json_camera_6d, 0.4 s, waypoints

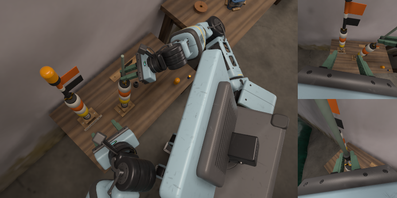R -96 -93 684, -88 24 42, -13 -95 28, 19. L -137 98 555, -51 -33 79, 79 -54 29, 60. Base. Camera 1698, 13 -31 -94
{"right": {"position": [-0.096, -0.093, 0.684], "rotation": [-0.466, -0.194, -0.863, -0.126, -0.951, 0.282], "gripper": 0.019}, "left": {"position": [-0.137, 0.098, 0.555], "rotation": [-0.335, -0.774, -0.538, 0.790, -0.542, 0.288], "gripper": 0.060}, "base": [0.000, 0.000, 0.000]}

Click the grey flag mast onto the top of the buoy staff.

{"right": {"position": [-0.093, -0.090, 0.695], "rotation": [-0.473, -0.193, -0.860, -0.126, -0.951, 0.283], "gripper": 0.000}, "left": {"position": [-0.137, 0.098, 0.555], "rotation": [-0.335, -0.774, -0.538, 0.790, -0.542, 0.288], "gripper": 0.060}, "base": [0.000, 0.000, 0.000]}
